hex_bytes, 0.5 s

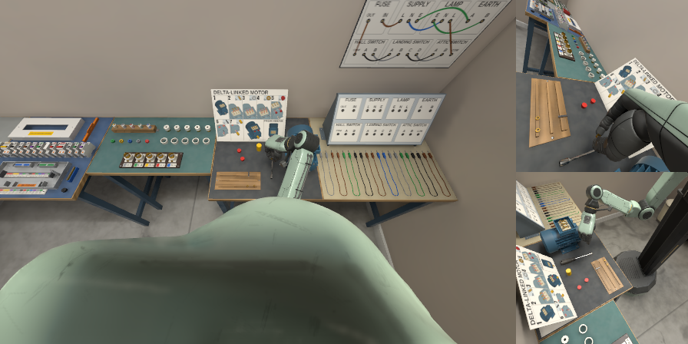R 70 741 487, -2 100 3, -69 -3 73, 0, tips 19 44 148, 22 68 150, 8 55 75, -13 51 68. Base. Camera 914, 0 88 48, 100 0 0

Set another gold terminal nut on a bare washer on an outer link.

4536DF5E17E680F655FFF800800800800800800800800800800800800800800800
